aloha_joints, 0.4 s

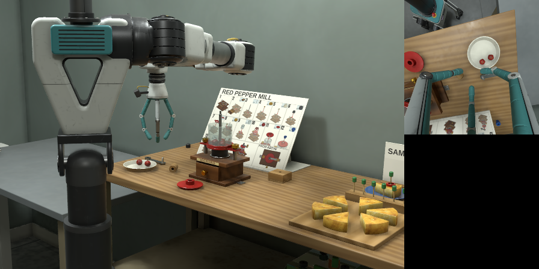R joints 76 49 -84 101 80 -88 59, 588 -261 121, -1 0 -100, 99 -12 -1, 50, tips 0 -31 199, 27 16 200, -27 16 199. Torso joints 509. Base. Camera -1366 -18 566, 96 -20 -21, -20 -98 1
[1.335, 0.855, -1.469, 1.761, 1.403, -1.533, 1.022, 0.29, 0.000, -0.031, 0.199, 0.027, 0.016, 0.200, -0.027, 0.016, 0.199, 0.509, 0.000, 0.000, 0.000]

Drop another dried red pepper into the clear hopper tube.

[1.293, 0.644, -1.522, 1.522, 1.346, -1.444, 0.919, 0.29, 0.000, -0.031, 0.199, 0.027, 0.016, 0.200, -0.027, 0.016, 0.199, 0.509, 0.000, 0.000, 0.000]
